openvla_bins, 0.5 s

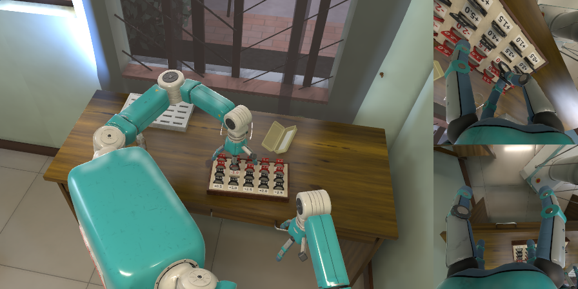R 236 290 1104, 0 67 75, -53 -63 56, 126, tips 0 -73 123, 72 0 123, 0 72 123, -72 0 123. L 65 58 1394, -1 66 75, -12 74 -66, 0, tips 0 6 124, 75 0 122, 0 -7 124, -76 0 121. Base. Camera 1197, 0 -67 -75

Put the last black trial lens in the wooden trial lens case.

128 128 128 128 128 128 255 128 128 128 128 128 128 128 128 128 128 128 128 129 139 138 128 128 128 0 128 128 128 128 128 128 128 128 128 128 128 128 128 128 128
